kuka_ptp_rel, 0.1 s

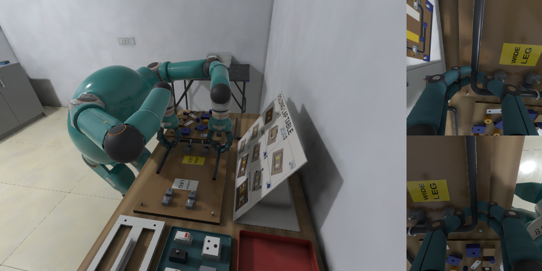R joints 114 58 -65 139 100 -92 -83, 322 -90 66, 0 0 -100, -99 -17 0, 7, tips 0 -12 144, 12 12 146, -12 12 146. L joints 127 31 -82 77 -79 88 -97, 527 -53 66, -1 0 -100, -98 -17 1, 7, tips 0 12 145, 12 -12 146, -12 -13 146. Torso joints 351. Base. Camera 706 -689 563, -30 78 -55, 94 34 -4

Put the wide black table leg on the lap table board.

R: PTP_REL {A1 -0.47, A2 -0.34, A3 -0.51, A4 0.23, A5 -0.95, A6 0.22, A7 0.56}
R: GRIP(0.0)
L: PTP_REL {A1 -0.52, A2 -0.03, A3 -0.24, A4 0.27, A5 -0.42, A6 -0.51, A7 0.14}
L: GRIP(0.0)
